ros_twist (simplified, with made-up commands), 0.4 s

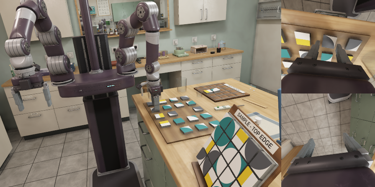R 424 -244 232, 0 0 -100, 0 100 0, 94. L 227 301 45, 0 1 -100, -100 6 0, 54. Base. Camera 1226 29 515, -92 18 -35, 22 97 -9

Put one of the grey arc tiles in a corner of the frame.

right_twist: {linear: {x: 0.000, y: 0.000, z: 0.000}, angular: {x: 0.00, y: 0.00, z: 0.00}}
right_gripper: {position: 0.094}
left_twist: {linear: {x: -0.003, y: -0.009, z: -0.005}, angular: {x: 0.00, y: 0.00, z: -0.01}}
left_gripper: {position: 0.054}
cmd_vel: {linear: {x: 0.000, y: 0.000}, angular: {z: 0.000}}
